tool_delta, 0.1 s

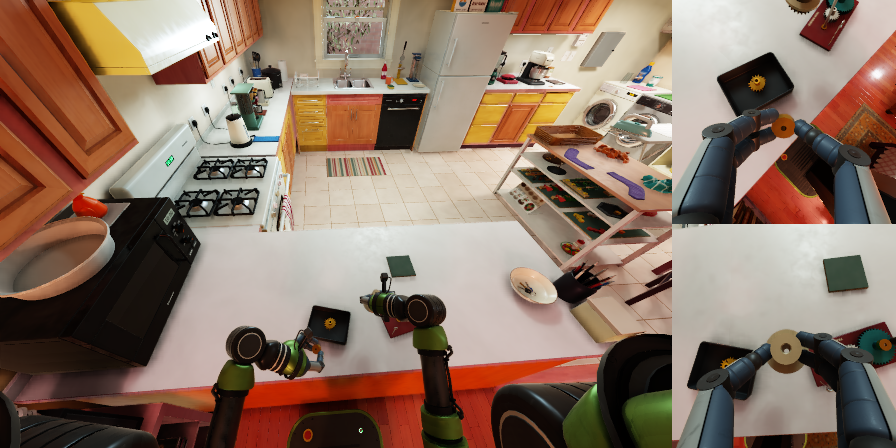R 138 707 345, -4 82 57, 100 0 7, 24, tips 0 -19 145, 12 21 146, -12 22 147. L -53 729 192, 42 82 39, 69 -2 -72, 15, tips 0 18 145, 12 -14 145, -12 -14 145. Base. Camera 1808, 1 72 69, 100 -1 0

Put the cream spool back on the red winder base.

R508543475500500500485t500514495i500490497m500488496 L500500500500500500485t500490496i500509497m500507497 B500500500
